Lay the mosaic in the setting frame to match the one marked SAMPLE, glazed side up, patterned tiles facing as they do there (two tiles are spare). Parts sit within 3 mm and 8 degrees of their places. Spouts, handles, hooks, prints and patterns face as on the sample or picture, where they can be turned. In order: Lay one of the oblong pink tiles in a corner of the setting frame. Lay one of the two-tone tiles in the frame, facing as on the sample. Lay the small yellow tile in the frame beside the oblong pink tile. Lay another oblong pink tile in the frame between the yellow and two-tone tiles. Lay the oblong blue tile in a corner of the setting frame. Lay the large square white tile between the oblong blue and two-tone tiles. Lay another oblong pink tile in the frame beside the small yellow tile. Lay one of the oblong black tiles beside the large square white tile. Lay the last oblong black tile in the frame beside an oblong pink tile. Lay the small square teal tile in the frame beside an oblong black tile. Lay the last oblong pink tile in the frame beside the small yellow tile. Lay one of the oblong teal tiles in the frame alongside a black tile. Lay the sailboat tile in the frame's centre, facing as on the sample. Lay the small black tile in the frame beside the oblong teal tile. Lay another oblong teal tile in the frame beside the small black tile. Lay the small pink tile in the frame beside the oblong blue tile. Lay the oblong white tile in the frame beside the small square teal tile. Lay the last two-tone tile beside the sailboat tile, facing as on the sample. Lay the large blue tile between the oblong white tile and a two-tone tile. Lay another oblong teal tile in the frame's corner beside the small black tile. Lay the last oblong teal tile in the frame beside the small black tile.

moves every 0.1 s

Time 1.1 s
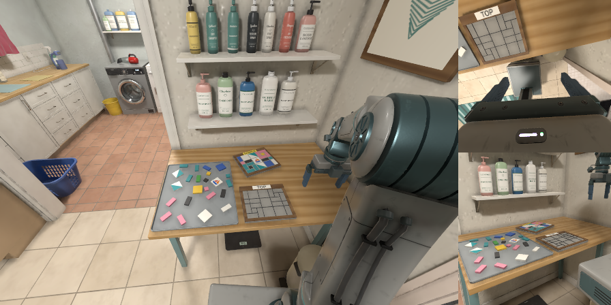C538 R587624357500600499600500496110e550527287

hold
B500500505
B500500518
B500500538
R499500500 B500500556
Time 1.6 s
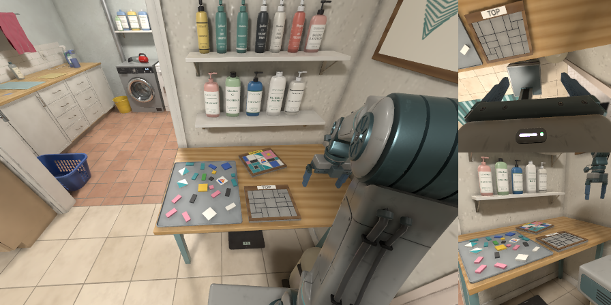C538 R587624357500600499600500496110e551527287

R498500500 B500500567
B500500570
B500500567
B500500559
B500500546
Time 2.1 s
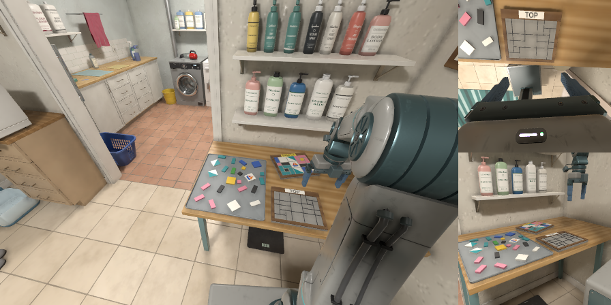C538 R587624357500600499600500496110e551526287

B500500528
R501500500 B503500511
R502500500 B513500503
B530500505
B545500511
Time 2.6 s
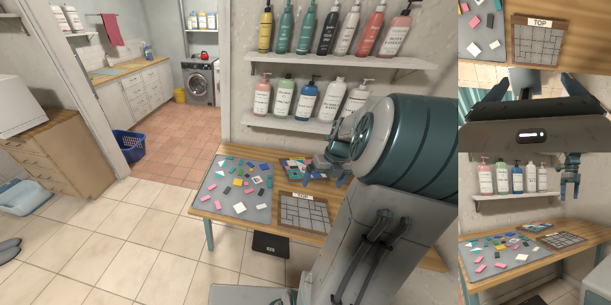C538 R587624357500600500600500496110e550526286

B552501515
B549501515
B538501511
B522500505
hold
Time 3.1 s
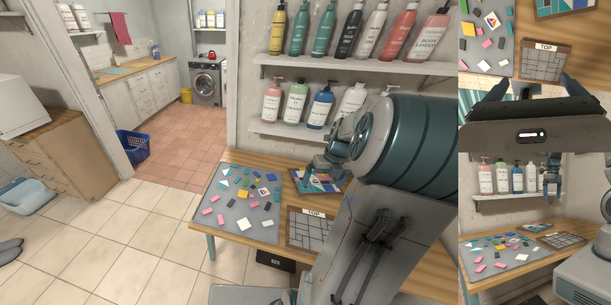C539 R587625357500600499600500496110e550527286

hold
hold
hold
hold
hold
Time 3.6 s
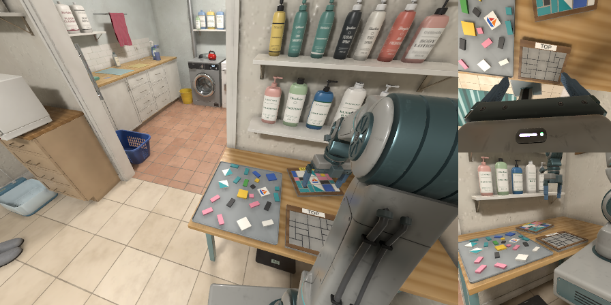C538 R587624357500600499600500496110e550527287

R494503502500499500460
R488507505500497500460
R480513508500495500470
R475518511500494500500
R468524514500493500500
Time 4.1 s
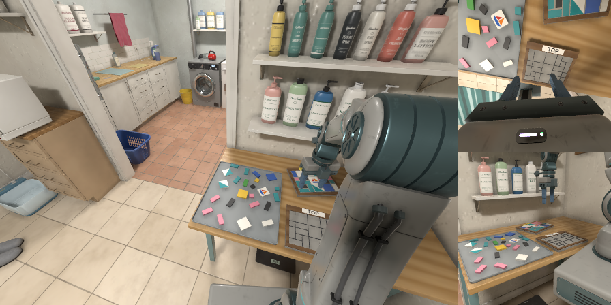C538 R578630361500600499600500503062e549527290

R463528515500493500500
R461530515500492500500
R462531516500492500500
R462532516500492500500
R463533515501492501500
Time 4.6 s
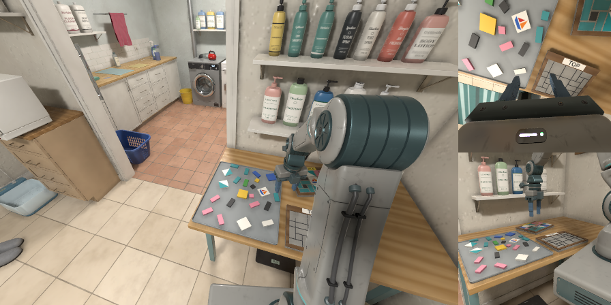C538 R559646369501600499599499517062e546531301

R463534514501492501500
R465535514500492500500
R465536515500492500500
R466536514500492500500
R470536512501492500500
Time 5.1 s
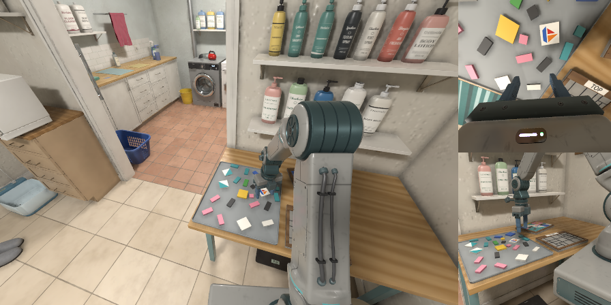C538 R541664376501600499595500531062e541539315

R475535511501492500500
R481531508501494501500
R487526505500495501500
R493518503500497500500
R497511502500498500500
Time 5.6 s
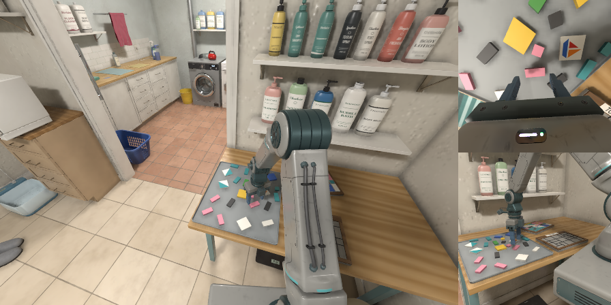C538 R534677379500600500592500539062e538547326

R499505501
hold
hold
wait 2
R501503500
R501506500
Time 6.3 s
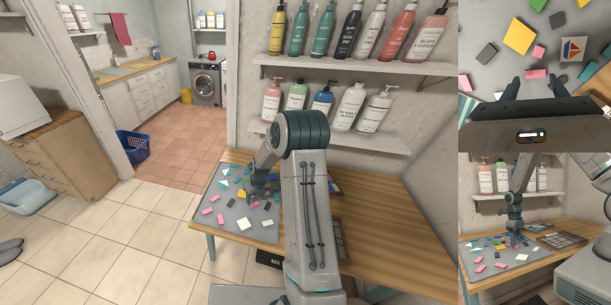C538 R534679379500600500592500540062e538548327

R502509500
R502510500
R501511500
R500511499
R500509500
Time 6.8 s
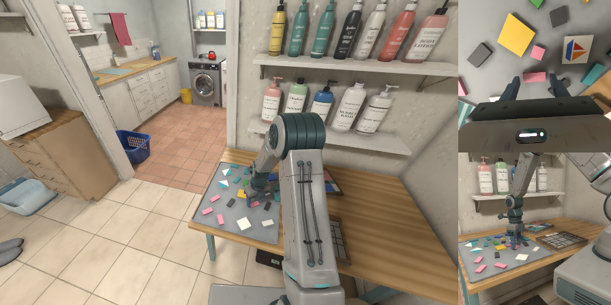C538 R534684379500600500592500540062e538551330

R500506500
R500504500
hold
hold
R500500500
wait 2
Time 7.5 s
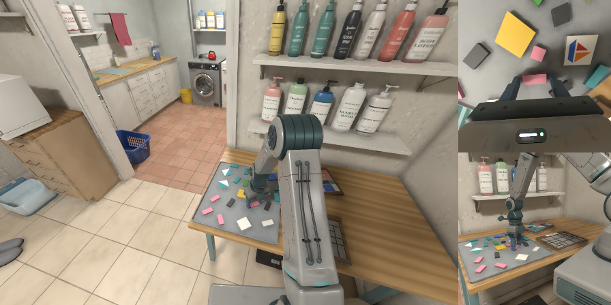C538 R534686379500600500592500540062e538553332

R500500500500500500484
hold
hold
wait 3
R500492500
R502484499
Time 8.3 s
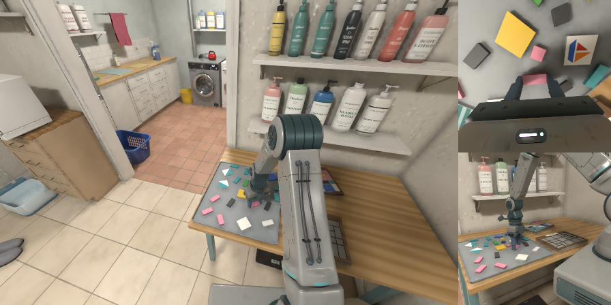C538 R534685379500600500592500540049e538552331

R511480497500502500500
R523482493500504500500
R537486490500507500500
R546488487500509500500
R550490486500511500500
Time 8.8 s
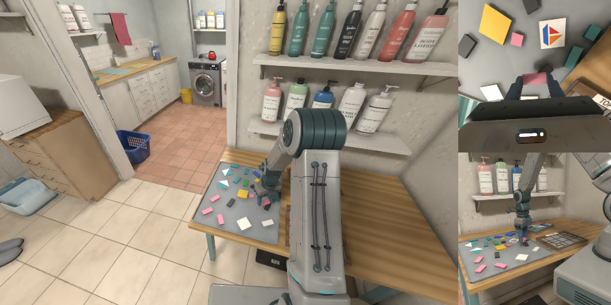C538 R547677375500600500595500531049e545546324

R551492485500511500500
R551494485500512500500
R551496485500512500500
R551497485500512499500
R551497485500512499500
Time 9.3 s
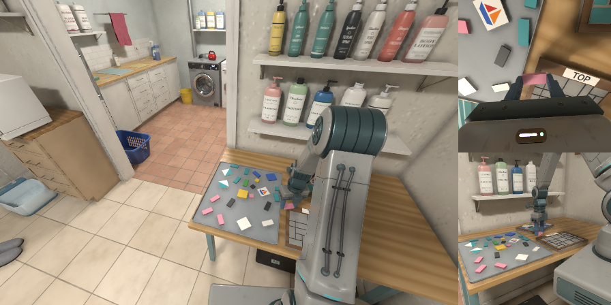C538 R573674368500600500599500511049e557543319

R552498485500512500500
R552499486500512500500
R551501485500512500500
R550502485500512500500
R550503485500512500500
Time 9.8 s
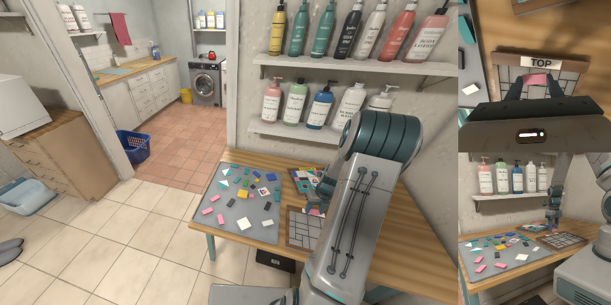C538 R599674360500600500599500490049e570544316

R547504486500512500500
R540505489500510499500
R531506491500508499500
R521506494500505500500
R513506496500503500500
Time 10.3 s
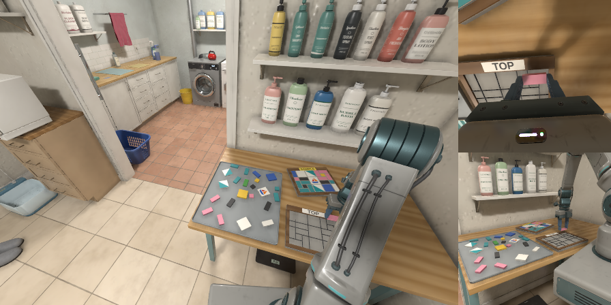C538 R618676355500600500597500474049e579548316

R507504498
R503502499
R501501500
hold
hold
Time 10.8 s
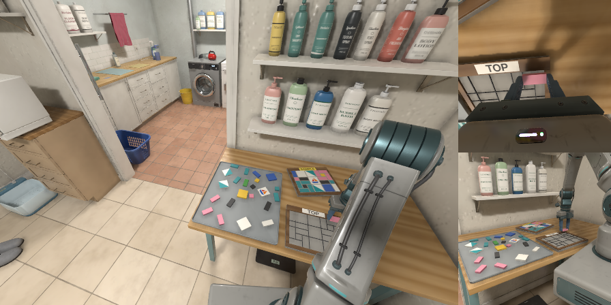C538 R620678354500600500596500473049e581549316

hold
hold
R498505499
R497510498
R497513498
R499512499
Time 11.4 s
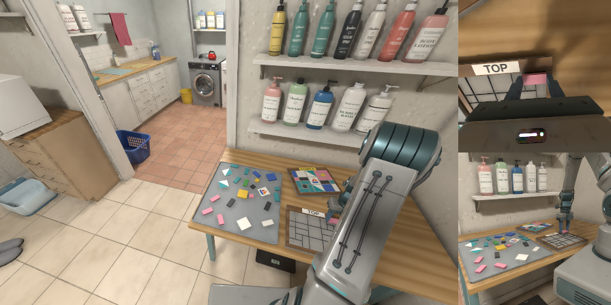C538 R619681354500600500596500473049e581551317

R500507499
R500503500
R500501500
hold
hold
R500500500500500500506
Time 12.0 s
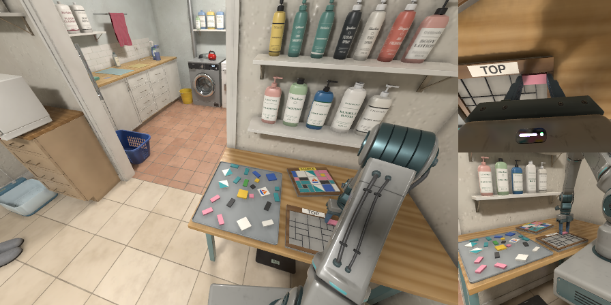C538 R619683354500600500596500473049e582552318

hold
hold
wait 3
R500494500
R498487501500501500507
R488485508500502500500
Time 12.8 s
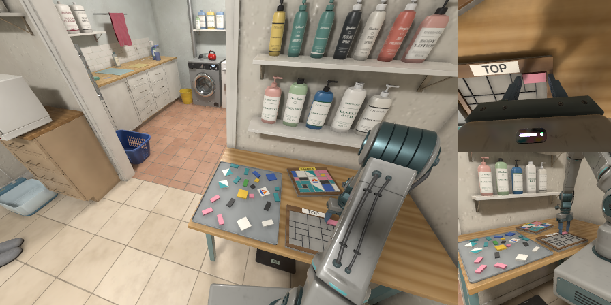C538 R618681354500600500596500473062e581551317

R475488517500503500500
R463492526500506501500
R456493530500508500500
R452495532500510500500
R451496533500510500500
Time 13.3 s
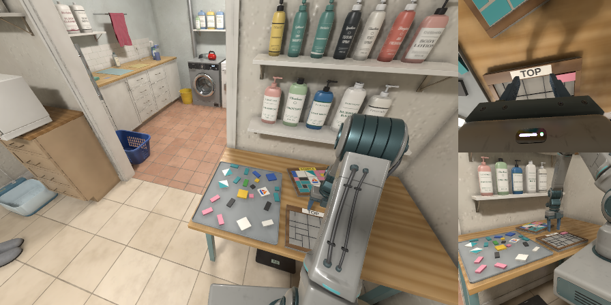C538 R600676366500600500593500462062e568548322

R451497533500510501500
R452498533500511501500
R451499533500511500500
R451499533500510500500
R451499533500510500500e465509514
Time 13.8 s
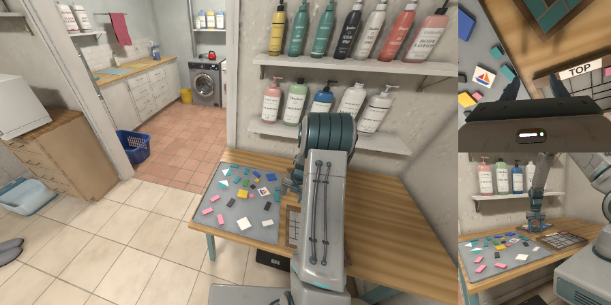C538 R576675383500600500584500446062e551551329

R452499532500511501500e465511513
R451499533500511500500e467513513
R452500533500510500500e469514512
R452501533500510500500
R452501532501510501500
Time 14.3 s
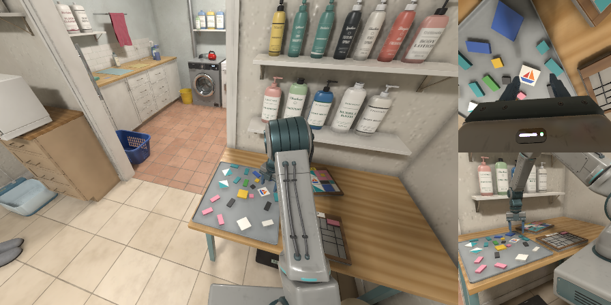C538 R551675399500600499572499431062e534558336

R451501532501511500500
R452501532500511500500
R451502533500510500500
R452503533500510501500
R452503532501510501500
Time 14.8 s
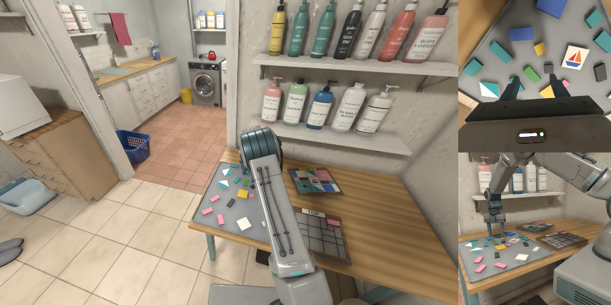C538 R527676416500600500558500418062e520570342

R452504532500510500500
R454505530500510500500
R458506528500510500500
R466506524501509500500
R473506519501507500500
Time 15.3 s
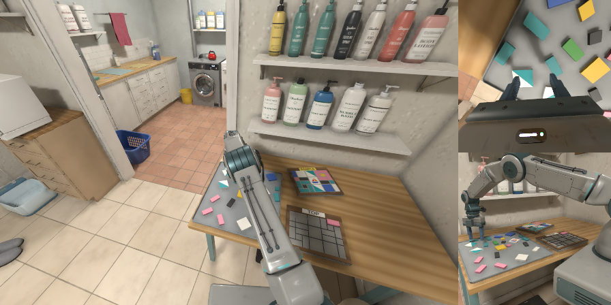C538 R505679430501600499543499410062e512590348

R483506512501505501500
R490505506
R496502503
R498501501500500500500
hold
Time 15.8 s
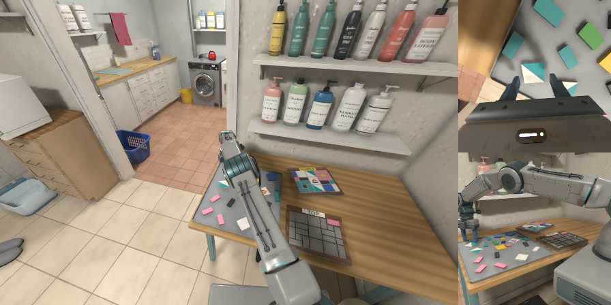C538 R499681434500600500538500408062e511597350

hold
hold
hold
R502505502
R504510503
R504513503
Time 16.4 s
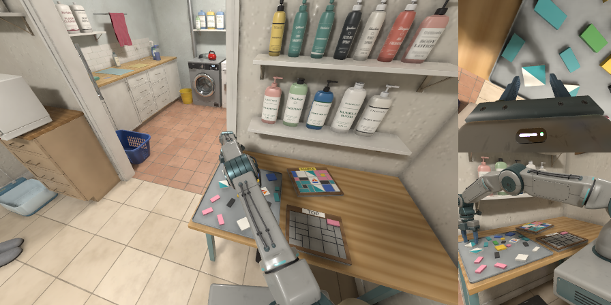C538 R500683435500600500538500408062e512599351

R501512501
R499508500
R500504500
hold
R500500500500500500484
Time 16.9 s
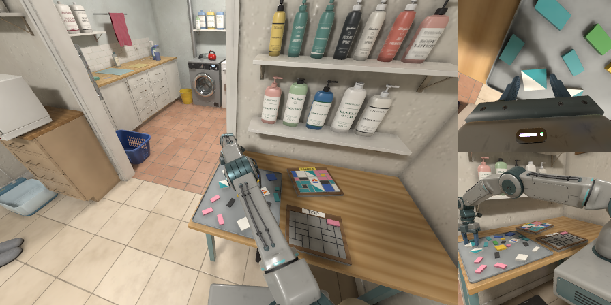C538 R500686435500600500538500408062e512602351

hold
hold
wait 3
R500492500
R502485498
R510481492500498500500
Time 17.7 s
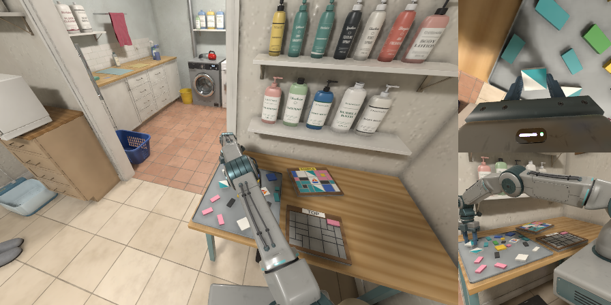C538 R500683435500600500538500408049e512600351

R521483484500496500500
R532486475500494500500
R539489469500492500500
R542492466500490500500
R543494466500489500500
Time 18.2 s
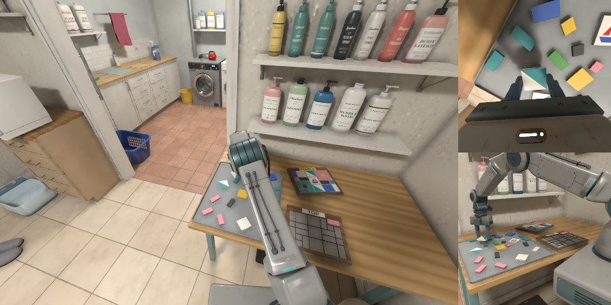C538 R516677422500600501549501413049e516577344

R543496465499488499500
R543496465499488499500
R543497465499489500500
R544497466500489500500
R543498466500489500500
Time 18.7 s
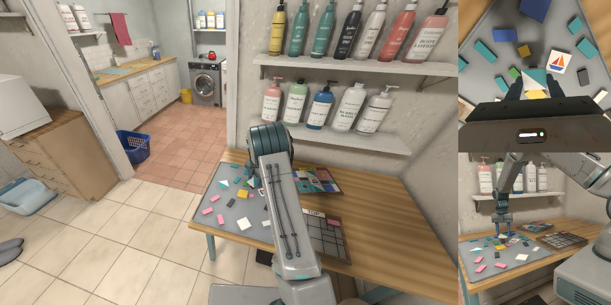C538 R538675405500600500566500425049e527561337

R543498466500488499500
R543499465500488499500
R543499465500489500500
R543500466499489500500
R543500466499489500500
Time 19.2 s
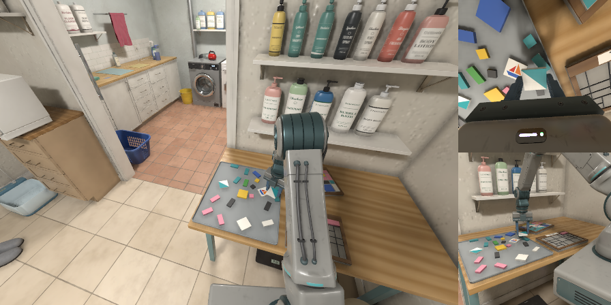C538 R559675387500600500580500440049e541551330

R543501466500488500500
R543501465500489500500
R543502465500489499500
R542503466499489499500
R541504467500488500500
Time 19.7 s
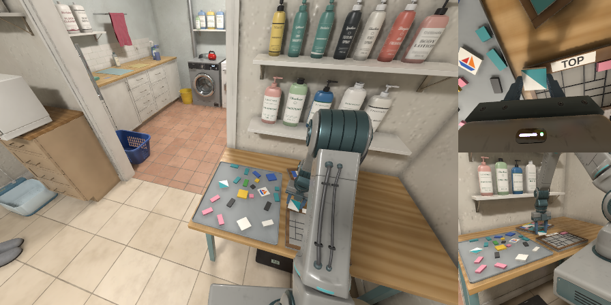C538 R581676370500600500590500457049e556546323

R540505468500488500500
R534506472500490500500
R527506478499493500500
R518506486499496500500
R512505491500497499500
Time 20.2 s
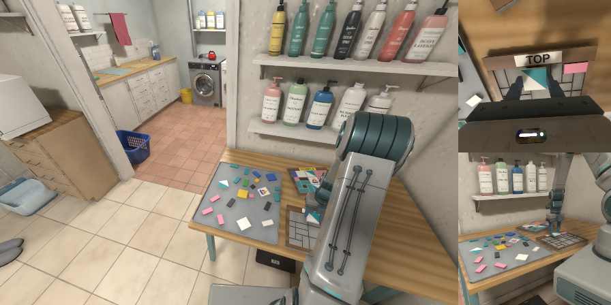C538 R597679357500600500596500472049e569546319

R506504495
hold
R501501500
hold
R500500500
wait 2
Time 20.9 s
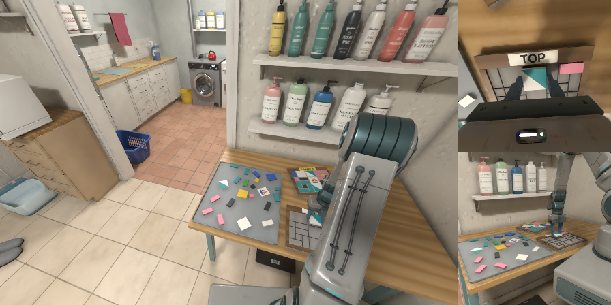C538 R598680356500600500596500473049e570546319

R500503500
R501506500
R501508501
R501507501
R500504500
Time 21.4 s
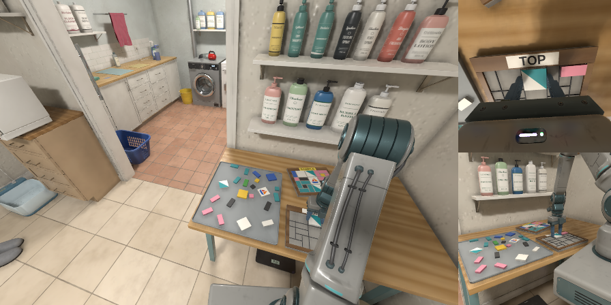C538 R599683356500600500596500473049e571548320

R500502500
hold
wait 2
R500500500500500500510
R500500500500500500506
hold
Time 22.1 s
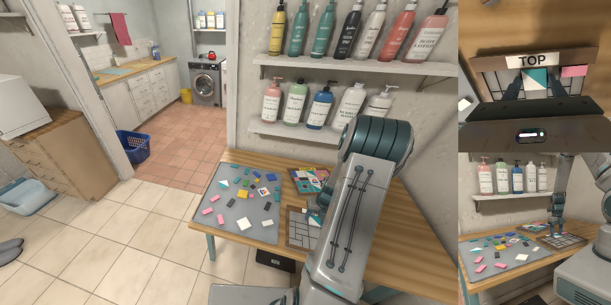C538 R599683356500600500596500473055e571548320

hold
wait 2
R500493500
R498487501500501500480
R490484510e485493498
R481486521500502500500e479496504
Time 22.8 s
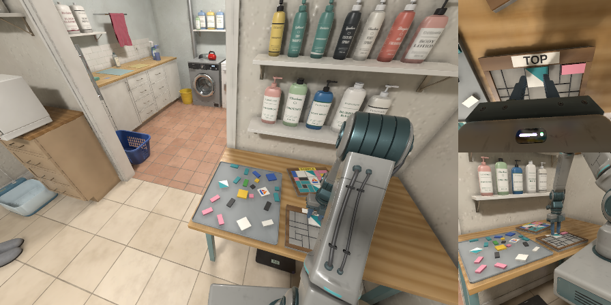C538 R596678359500600500596500472035e568546319

R471489534500503501500e475501511
R464492540500505501500e473504515
R461495543500505500500e473508518
R460497544500506500500
R461498544500506500500
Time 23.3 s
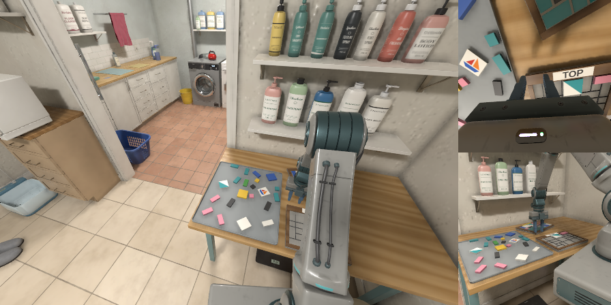C538 R578675379500600500593500464035e555549326

R461499544500506500500
R461500543500506500500
R461501543501506500500
R462502543501506500500
R461504543501506500500
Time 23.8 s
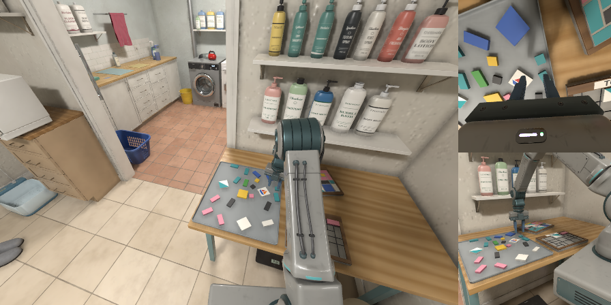C538 R558676401501600500589499454035e543557336

R463505541500506501500
R466507538500506501500
R473507531500505500500
R479508524501504500500
R487507516501503500500
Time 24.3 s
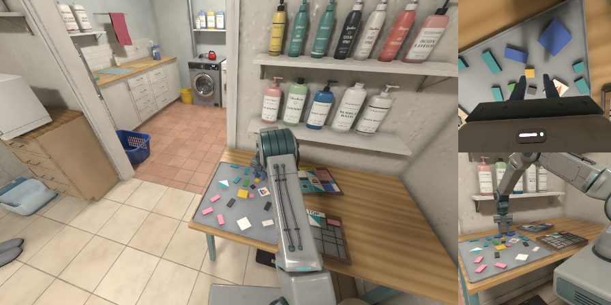C538 R544679417500600500584500446035e534570345

R493506509
R497504503
hold
R500500500
hold
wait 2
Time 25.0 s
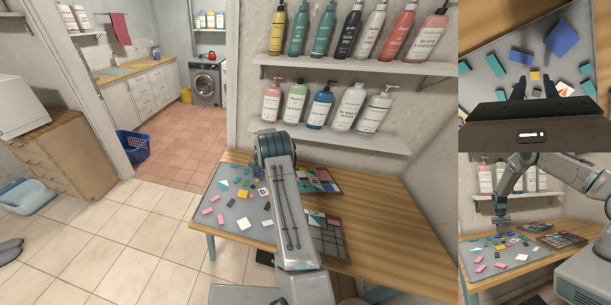C538 R543681419500600500584500445035e533573346

R500506500500502500500
R500511499500503500500
R500513499500503500500
R500511499
R500507500
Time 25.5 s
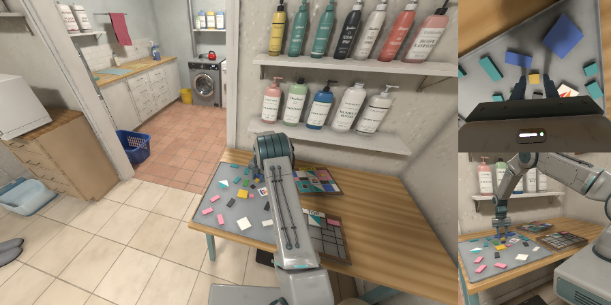C538 R542685419500600500582500442035e533575347

R500504501
hold
hold
R500500499500500500484
hold
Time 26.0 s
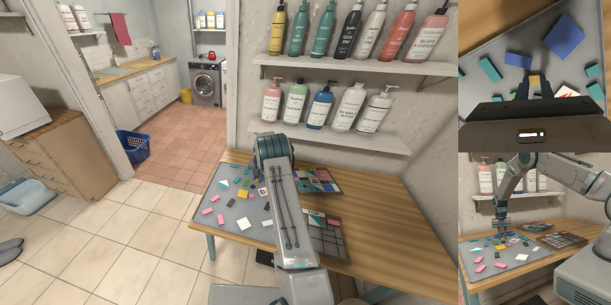C538 R543686419500600500582500442022e533576348

hold
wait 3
R500492500
R502485499
R509481492500499500500
R518483483
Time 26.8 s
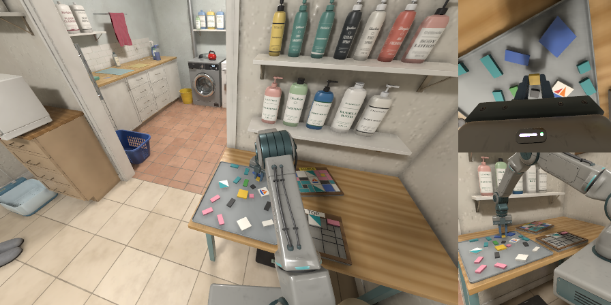C538 R545681417500600500582500443022e533572346

R527486473500497500500
R534489466500496500500
R537492463500495500500
R538493462500495500500
R538495462499495500500
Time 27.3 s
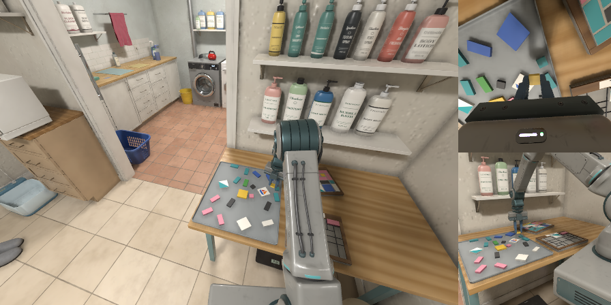C538 R562676399500600501586500449022e542559337

R538496462499495500500
R538498463500495500500
R538498463500495500500
R538499462500495500500
R538499462499494499500
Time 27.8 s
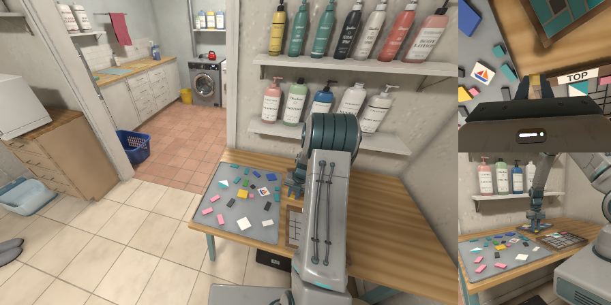C538 R581675380500600501591501458022e555550328

R538500462499494499500
R538501463500495500500
R538502463500495500500
R538503462500495500500
R536504463499495500500
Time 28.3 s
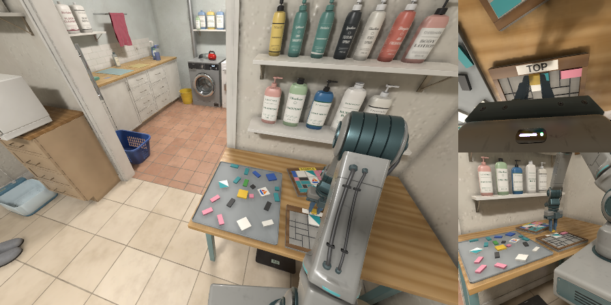C538 R600676361500600500594500467022e567546320

R535505465500495500500
R530506471500496499500
R524507477500497499500
R516507484499497500500
R510506490
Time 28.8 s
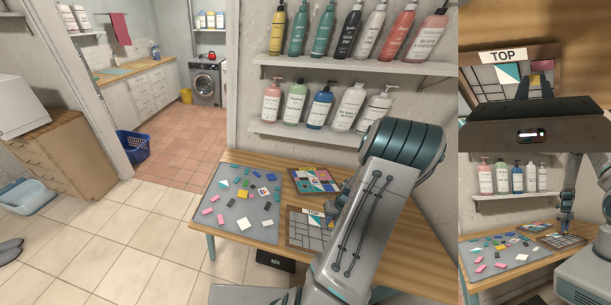C538 R613679349500600500596500473022e578547314

R505504495
R502502498
hold
R501500500
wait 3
R500504500
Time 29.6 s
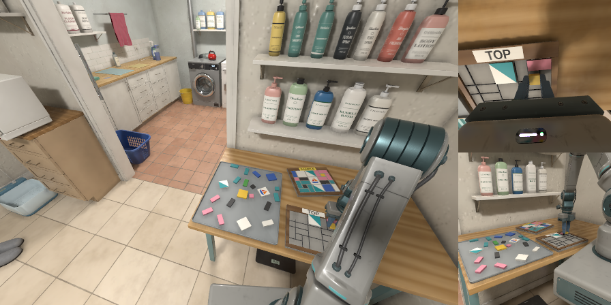C538 R614680348500600500596500473022e579547314

R500507501
R500509501
R500508501
R500505500
R500502500
